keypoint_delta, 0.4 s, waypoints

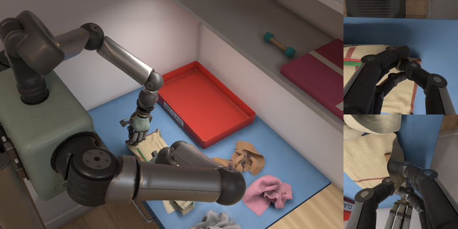R -67 1285 900, -26 89 37, -87 -4 -50, 0, tips 0 -4 142, 23 -8 143, 0 10 150, -23 -7 143. L -159 1287 1064, -31 93 -18, -51 -1 86, 0, tips 0 7 144, 23 4 144, 0 -9 148, -23 7 143. Base. Camera 1349, 0 73 69, 100 -1 0

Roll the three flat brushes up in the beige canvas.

R518507515488504485488501485t500510495i500500500m500482492r500500500 L528515515470484484470484484t500487493i500503498m500513495r500500500 B500500500
